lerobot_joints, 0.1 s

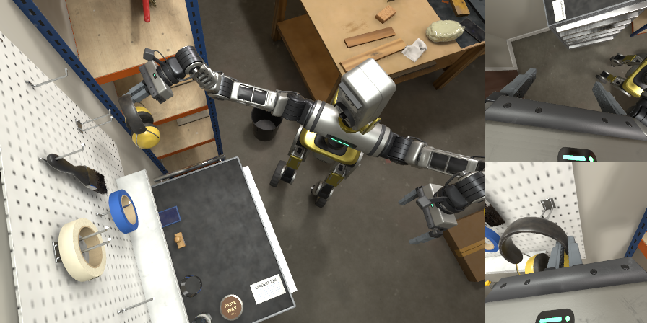R joints 131 68 -58 69 -138 89 13, 400 -641 571, 76 -59 -27, -62 -78 -3, 10. L joints 160 45 -108 83 -50 105 -26, 365 227 468, 35 -17 -92, -89 -37 -27, 110. Torso joints 473. Camera 672 -156 1355, -29 -13 -95, -42 91 0
{"right_j1.pos": 130.8, "right_j2.pos": 67.6, "right_j3.pos": -58.3, "right_j4.pos": 69.3, "right_j5.pos": -137.9, "right_j6.pos": 89.2, "right_j7.pos": 12.7, "right_grip.pos": 9, "left_j1.pos": 160.1, "left_j2.pos": 44.5, "left_j3.pos": -108.0, "left_j4.pos": 83.3, "left_j5.pos": -49.6, "left_j6.pos": 105.2, "left_j7.pos": -26.2, "left_grip.pos": 100, "t1.pos": 473.0}

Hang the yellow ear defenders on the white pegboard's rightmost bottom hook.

{"right_j1.pos": 130.7, "right_j2.pos": 66.6, "right_j3.pos": -58.3, "right_j4.pos": 66.5, "right_j5.pos": -138.2, "right_j6.pos": 87.5, "right_j7.pos": 11.7, "right_grip.pos": 0, "left_j1.pos": 160.1, "left_j2.pos": 44.5, "left_j3.pos": -108.0, "left_j4.pos": 83.3, "left_j5.pos": -49.6, "left_j6.pos": 105.2, "left_j7.pos": -26.2, "left_grip.pos": 100, "t1.pos": 473.1}
